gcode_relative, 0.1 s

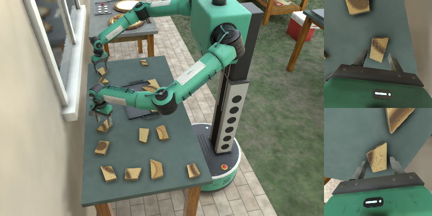R 725 -372 25, 1 0 -100, 86 51 1, 71. L 715 193 50, 0 0 -100, 80 -60 0, 64. Base. Camera 577 1217 1039, -13 -73 -67, -98 19 -1

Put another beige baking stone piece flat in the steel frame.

T2 G91 G1 X0.2 Y0.3 Z-2.0
